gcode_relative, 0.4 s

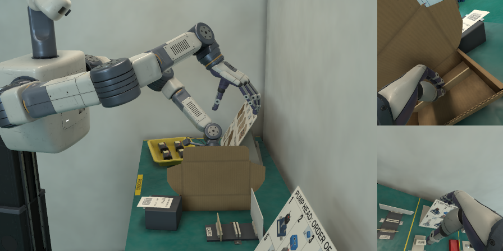R 625 23 472, 0 0 -100, 100 0 0, 96, tips 15 -12 123, 21 106 124, 4 106 125, -13 107 122, -28 104 102. L 481 328 48, 2 -3 -100, -20 98 -3, 0, tips 15 -41 125, 23 -55 125, 7 -54 126, -10 -43 56, -22 -42 51. Base. Camera 826 -1271 846, -24 92 -31, 97 25 -2

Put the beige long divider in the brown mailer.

T2 G91 G1 X0.6 Y-0.2 Z-2.4
